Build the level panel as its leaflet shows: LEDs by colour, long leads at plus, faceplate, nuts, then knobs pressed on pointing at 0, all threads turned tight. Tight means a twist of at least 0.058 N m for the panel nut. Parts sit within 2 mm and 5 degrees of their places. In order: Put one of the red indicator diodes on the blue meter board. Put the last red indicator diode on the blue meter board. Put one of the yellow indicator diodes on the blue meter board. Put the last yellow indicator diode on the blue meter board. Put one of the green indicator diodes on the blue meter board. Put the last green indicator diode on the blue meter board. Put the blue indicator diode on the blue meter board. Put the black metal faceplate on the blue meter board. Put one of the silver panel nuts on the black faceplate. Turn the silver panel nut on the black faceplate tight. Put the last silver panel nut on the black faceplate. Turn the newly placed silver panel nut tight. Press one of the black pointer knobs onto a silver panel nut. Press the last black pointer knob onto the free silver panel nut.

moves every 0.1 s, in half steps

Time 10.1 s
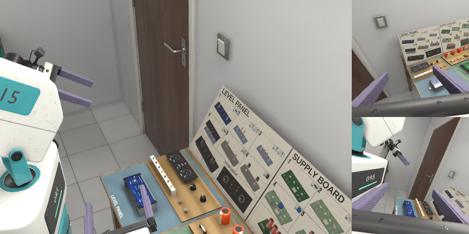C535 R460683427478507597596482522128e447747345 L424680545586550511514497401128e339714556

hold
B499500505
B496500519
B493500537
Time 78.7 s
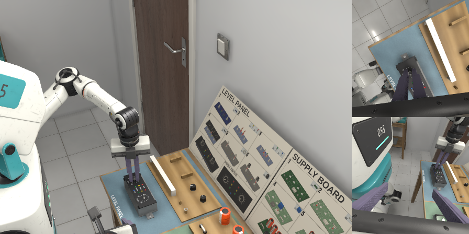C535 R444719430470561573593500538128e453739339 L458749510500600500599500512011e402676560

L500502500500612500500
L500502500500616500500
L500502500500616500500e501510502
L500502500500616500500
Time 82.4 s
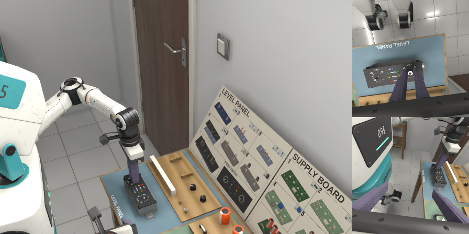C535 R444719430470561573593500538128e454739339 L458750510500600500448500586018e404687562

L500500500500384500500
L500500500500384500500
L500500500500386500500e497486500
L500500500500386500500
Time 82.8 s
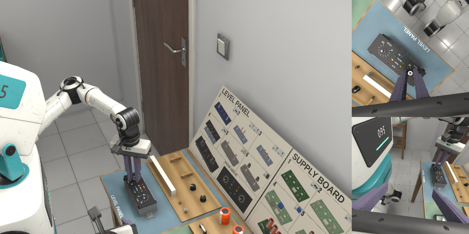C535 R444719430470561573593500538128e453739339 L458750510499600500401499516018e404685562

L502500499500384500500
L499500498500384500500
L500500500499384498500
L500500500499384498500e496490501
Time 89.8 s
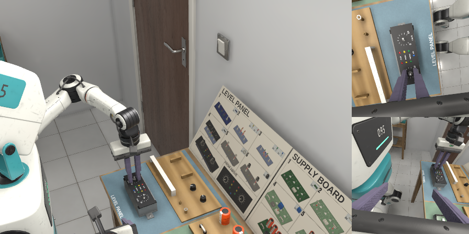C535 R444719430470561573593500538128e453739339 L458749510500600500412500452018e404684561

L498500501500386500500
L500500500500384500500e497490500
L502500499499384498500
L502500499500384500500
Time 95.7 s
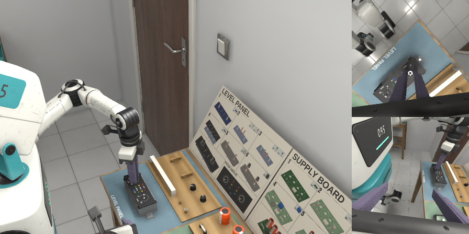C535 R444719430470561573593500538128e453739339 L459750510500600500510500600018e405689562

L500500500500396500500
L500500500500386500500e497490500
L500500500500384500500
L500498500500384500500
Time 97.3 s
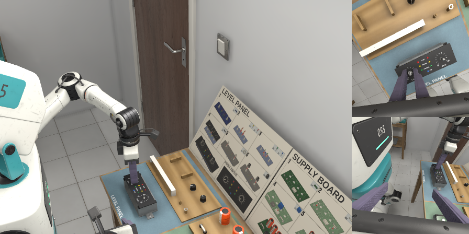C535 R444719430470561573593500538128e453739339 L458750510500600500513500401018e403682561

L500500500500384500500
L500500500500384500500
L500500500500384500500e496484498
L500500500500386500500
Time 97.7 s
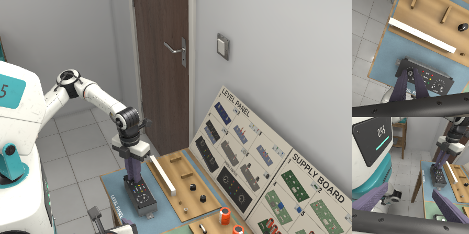C535 R444719430470561573593500538128e453739339 L458750510500600500590500456018e403679561

L500500500500386500500
L500500500500384500500
L500500500500410500500
L500500500500456500500
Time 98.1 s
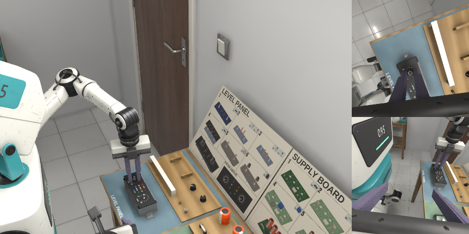C535 R444719430470561573593500538128e453739339 L459750510501600500597500526018e402677560

hold
hold
L500500500500502500482
hold
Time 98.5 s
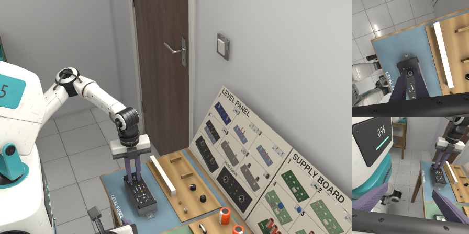C535 R444719430470561573593500538128e453739339 L459750510500600500596500527018e402677560

hold
hold
hold
hold
L500500500500508500500
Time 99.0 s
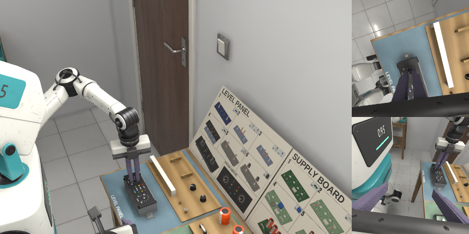C535 R444719430470561573593500538128e453739339 L459750510501600500596500526011e402677560

L500500500500548500500
L500500500500590500500e503504500
L500500500500610500500
L500500500500616500500
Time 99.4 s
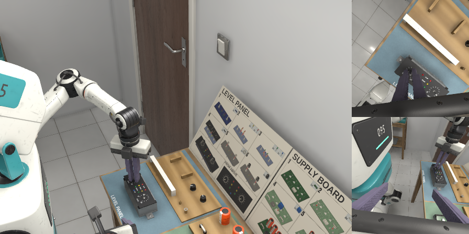C535 R444719430470561573593500538128e453739339 L458750510500600499592500461011e403678561

L500500500500616500500
L500500500502616499500
L500500500500616500500e501508502
L499500498500616500500
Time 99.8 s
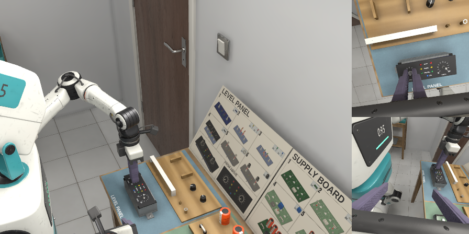C535 R444719430470561573593500538128e453739339 L459750510500600500529500404011e403681561

L500500500500616500500
L500500500500616500500
L500500500500616500500e500504500
L500500500500616500500
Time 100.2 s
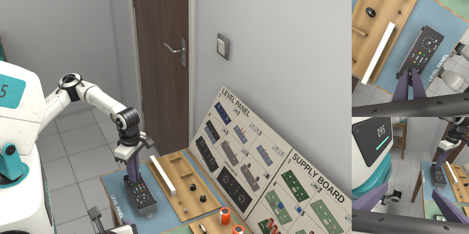C535 R444719430470561573593500538128e453739339 L458750510500600500445500417011e404683561

L500500500500616500500
L500500500500614500500
L500500500500614500500
L500500500500616500500e501508502
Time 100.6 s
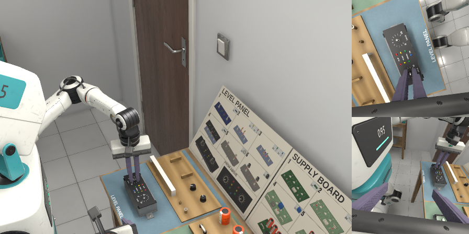C535 R444719430470561573593500538128e454739339 L458750510500600500403500477011e404686562

L500500500500616500500
L500500500500616500500
L499500498498616501500e500502500
L500500500498616501500
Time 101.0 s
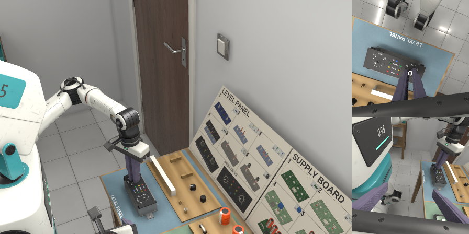C535 R444719430470561573593500538128e453739339 L459750510500600500427500569011e404687562

L500500500500616500500
L500500500500616500500
L500500500500616500500
L500500500500608500500
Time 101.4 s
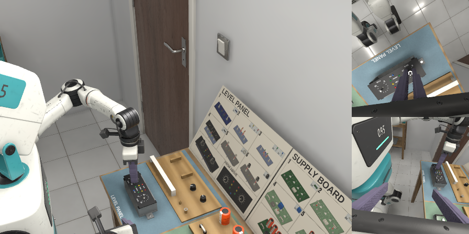C535 R444719430470561573593500538128e453739339 L459750510500600500495500600011e405689562

L500500500500566500500
L500500500500524500500e498496501
hold
hold
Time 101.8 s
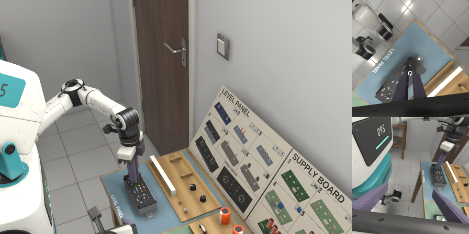C535 R444719430470561573593500538128e453739339 L459750510500600500525500597011e405689562

L499500498500498500510
L499500498500498500507
L500500500500500500500
hold
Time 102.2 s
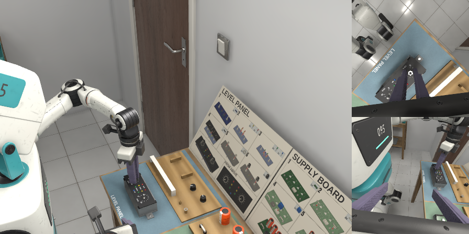C535 R444719430470561573593500538128e453739339 L459750510500600500525500597018e405689562

L500500500500492500500
L500500500500452500500
L500500500500408500500
L500500500500388500500e499488498
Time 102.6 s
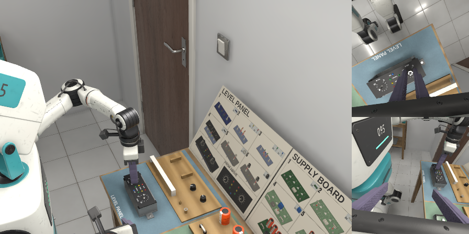C535 R444719430470561573593500538128e453739339 L458750510500600500479500598018e405689562

L500500500500384500500
L500498500500384500500
L500500500500384500500
L500500500500384500500
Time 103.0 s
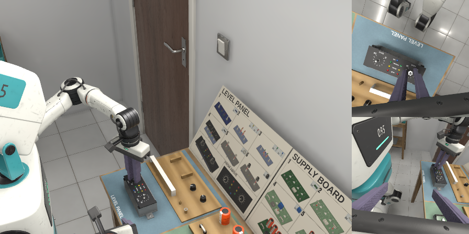C535 R444719430470561573593500538128e453739339 L458750510500600501411499546018e404687562

L500498500500386500500e497488500
L500498500500386500500
L500500500499384498500
L500500500499384498500
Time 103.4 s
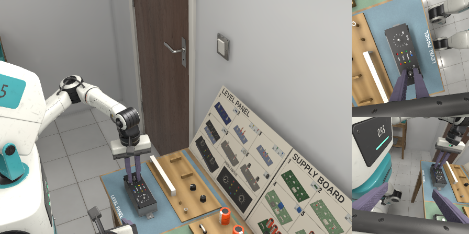C535 R444719430470561573593500538128e453739339 L458750510500600500408500462018e404685562

L500500500500384500500e497488500
L500500500500384500500
L500500500500384500500
L500500500500384500500e499490498
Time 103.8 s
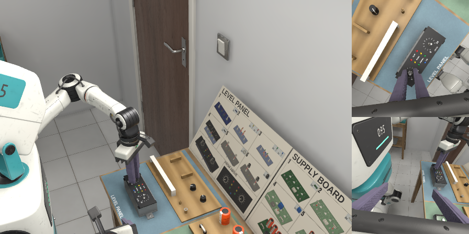C535 R444719430470561573593500538128e453739339 L458750510500600500470500405018e403683562

L500500500500384500500
L500500500500386500500
L500500500500386500500e497484497
L500500500500384500500
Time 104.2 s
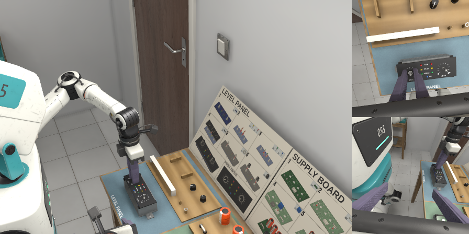C535 R444719430470561573593500538128e453739339 L458750510500600500544500410018e403681561

L500500500500384500500
L500500500500384500500
L500500500500384500500
L500500500500384500500e499482496
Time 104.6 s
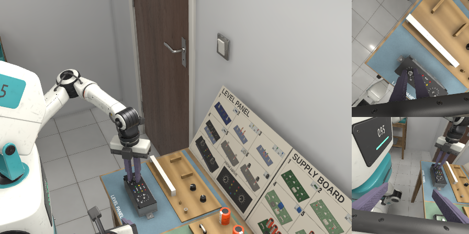C535 R444719430470561573593500538128e453739339 L458750510500600500599500487018e403679561

L500498500500392500500
L500498500500434500500
L500500500500478500500
hold
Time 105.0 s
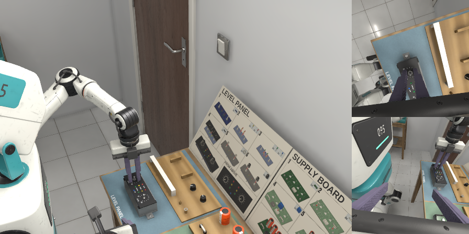C535 R444719430470561573593500538128e453739339 L459749510501600500596499527018e402676560

L500500500500500500500
hold
L500500500500500500482
hold
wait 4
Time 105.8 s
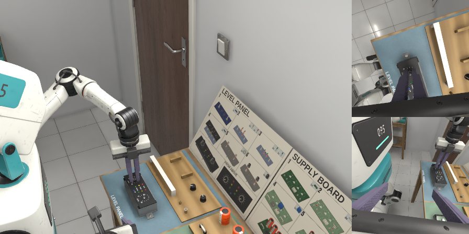C535 R444719430470561573593500538128e453739339 L459749510501600500596499527011e402676560

L500500500500508500500
L500500500500548500500
L500500500501590502500
L500500500501610502500
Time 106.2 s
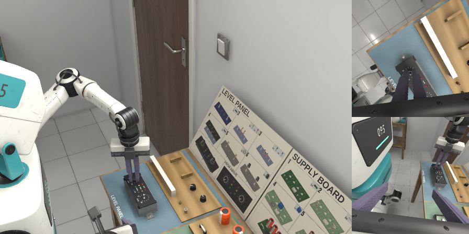C535 R444719430470561573593500538128e453739339 L458749510500600500600500492011e403678561

L500500500500612500500
L500500500500612500500e500510503
L500500500500614500500
L500500500500614500500
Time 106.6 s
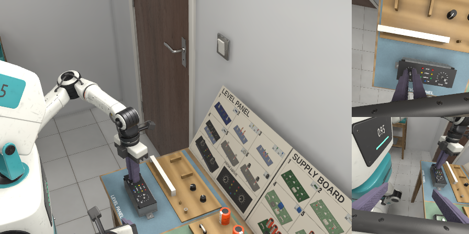C535 R444719430470561573593500538128e453739339 L459749510500600500560500420011e403680561

L500500500500614500500e501508502
L499500498500614500500
L500500500500614500500
L500502500500614500500
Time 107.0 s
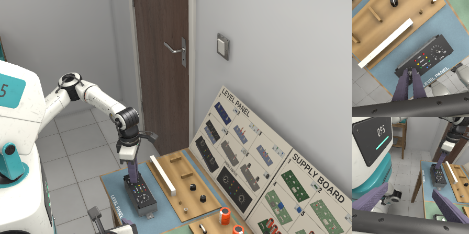C535 R444719430470561573593500538128e453739339 L458750510500600500478500402011e403683562

L500500500500614500500e502504499
L500500500501614502500
L500500500501614502500
L500502500500614500500
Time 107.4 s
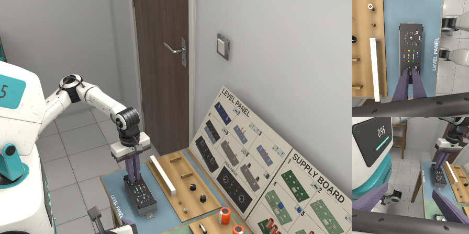C535 R444719430470561573593500538128e454739339 L459750510500600500412500453011e404685561

L500500500500614500500
L500500500500614500500e501506502
L500500500500614500500
L500500500500612500500
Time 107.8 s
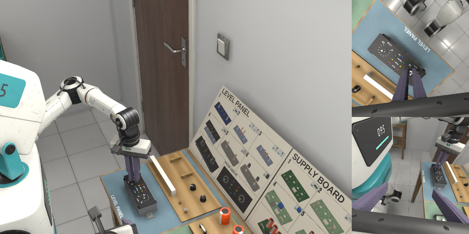C535 R444719430470561573593500538128e453739339 L459750510500600500407500536011e404687562

L500500500500612500500
L500500500500614500500e500504500
L498500501500614500500
L498500501500614500500
